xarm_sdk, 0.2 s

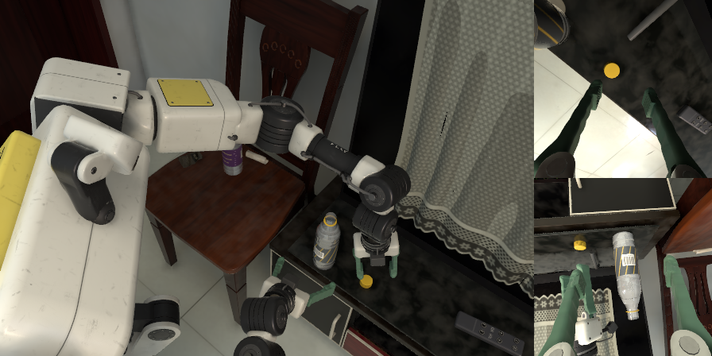R 560 138 134, 45 65 -61, -82 57 0, 124. L 750 159 99, 20 4 -98, 97 -13 19, 65. Camera 417 -420 1170, 6 65 -76, 100 -8 0
right.set_servo_cartesian([560.0, 138.5, 134.0, 180.0, 52.5, -124.8])
right.set_gripper_position(850)
left.set_servo_cartesian([749.6, 158.7, 99.5, 169.0, -3.5, 83.3])
left.set_gripper_position(448)

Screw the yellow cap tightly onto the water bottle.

right.set_servo_cartesian([560.1, 138.5, 133.2, 179.9, 52.5, -124.9])
left.set_servo_cartesian([749.0, 160.4, 94.1, 170.1, -3.2, 83.2])
